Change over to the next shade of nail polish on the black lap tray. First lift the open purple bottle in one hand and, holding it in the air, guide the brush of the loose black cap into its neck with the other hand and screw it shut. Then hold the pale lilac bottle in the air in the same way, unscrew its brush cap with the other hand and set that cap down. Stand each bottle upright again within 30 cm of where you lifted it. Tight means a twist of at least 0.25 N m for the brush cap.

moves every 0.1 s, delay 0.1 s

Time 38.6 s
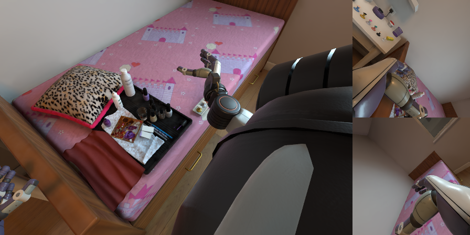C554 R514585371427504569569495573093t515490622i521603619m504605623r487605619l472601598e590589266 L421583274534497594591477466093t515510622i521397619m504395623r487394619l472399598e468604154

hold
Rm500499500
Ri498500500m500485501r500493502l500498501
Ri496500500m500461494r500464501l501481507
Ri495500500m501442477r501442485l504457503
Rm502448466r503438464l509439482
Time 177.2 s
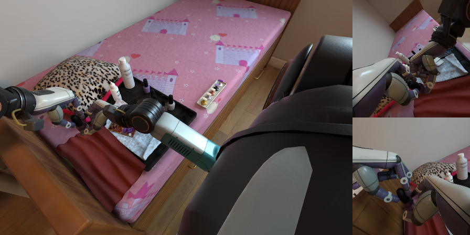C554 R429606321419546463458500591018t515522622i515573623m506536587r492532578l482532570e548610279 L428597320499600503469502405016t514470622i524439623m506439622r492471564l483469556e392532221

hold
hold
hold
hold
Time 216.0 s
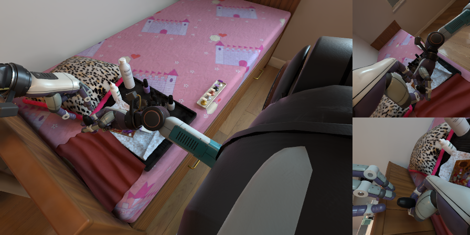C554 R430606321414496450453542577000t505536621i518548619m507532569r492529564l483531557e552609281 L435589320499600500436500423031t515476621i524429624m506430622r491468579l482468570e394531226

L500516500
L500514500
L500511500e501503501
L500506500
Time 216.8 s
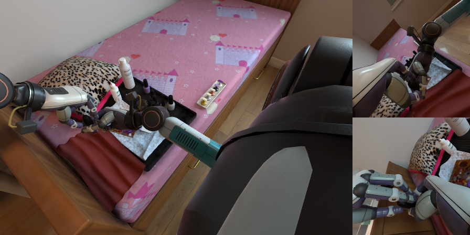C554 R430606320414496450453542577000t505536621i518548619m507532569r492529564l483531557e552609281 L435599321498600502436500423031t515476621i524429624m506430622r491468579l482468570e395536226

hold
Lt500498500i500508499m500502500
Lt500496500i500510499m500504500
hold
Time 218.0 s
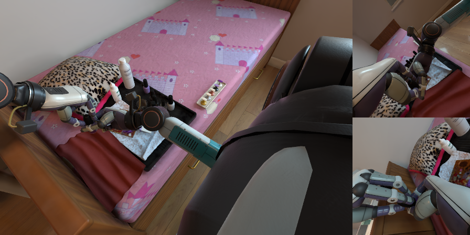C554 R430606320414496450453542577000t508537621i518548619m507532569r492529564l483531557e552609281 L435599321498600502436500423019t516468622i523435623m506434623r491468579l482468570e395536226

Lt501488496i499509498m500510497r501501496l501501496
Lt501487495l502501496
Lr500501496l502501496
Lr500501496l501501496
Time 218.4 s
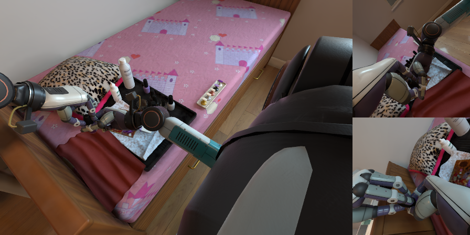C554 R430606320414496450453542577000t508537621i518548619m507532569r492529564l483531557e552609281 L435599321498600502436501423016t516467621i524437623m506436623r492469576l483469567e395536226

Lt501489496r500501496l501501496
Lr500501496l501501496
Lr500501496l501500496
hold
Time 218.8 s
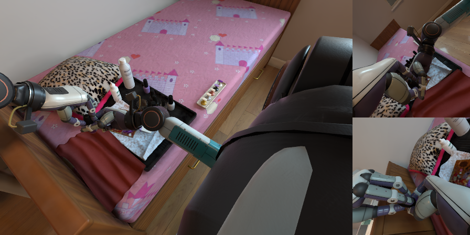C554 R430606320414496450453542577000t508537621i518548619m507532569r492529564l483531557e552609281 L435599321498600502436501423016t516467621i524437623m507436623r492470572l484470562e395536226

Lr500501496
Lt501487495i499508498m499510496r500501496l500500498
Lt502484494i498509498m499511496r500501496
Lt502483493i498510497m499512495r500500496l500499499
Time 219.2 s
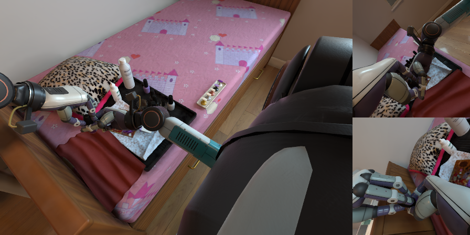C554 R430606320414496450453542577000t508537621i518548619m507532569r492529564l483531557e552609281 L435599321498600502436501423016t516467621i524437623m506436623r492471568l484470558e395536226

hold
Lt502483493r500500497
R501499500 L501499499r500500497
hold
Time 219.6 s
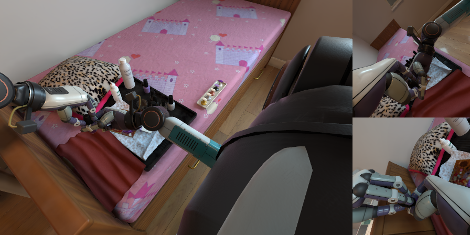C554 R430606320414496450453542577000t508537621i518548619m507532569r492529564l483531557e552609281 L435599321498600502436500423015t515466621i523437622m506436623r492472566l484469557e395536226

Lt502488496i499507499m500509497
hold
Lt502489496
Lt501489496
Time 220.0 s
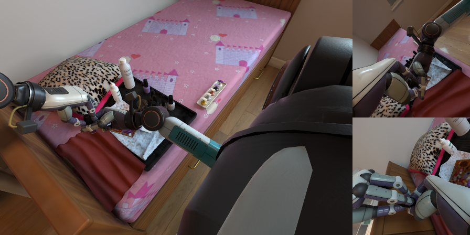C554 R430606320414496450453542577000t507537621i518548619m507532569r492529564l483531557e552609281 L435599321498600502436501423015t515467621i524437623m506436623r492472565l484469556e395536226

Lt501488495
R501499500 Lt502486495i499509498m500510496
Lt502483493i498510497m500511495
Lt502485495i498508498m500510496
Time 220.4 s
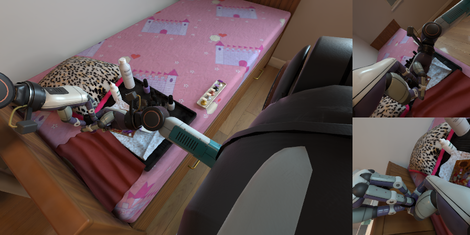C554 R430606320414496450453542578000t507537621i518548619m507532569r492529564l483531557e552609281 L435599321498600502436501423015t515467621i524437623m506436623r492472565l484469556e395536226

Lt502483494i498509498m500511496
Lt502482493i499510497
Lt502486495i499509498m499510496
Lt501489496i499507498m499509497
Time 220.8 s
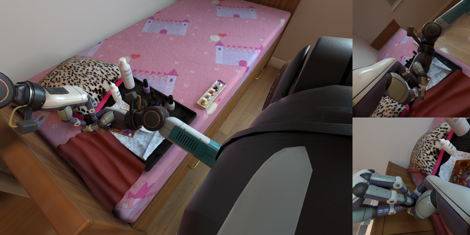C554 R430606320414496450453542577000t507537621i518548619m507532569r492529564l483531557e552609281 L435599321498600502436501423015t515467621i524437623m507436623r492472565l484469556e395536227

Lt502487495m499510496
Lt502485494i498509498m500511496
Lt502482493i498510497m500512495
Lt501489496i499507498m500508496
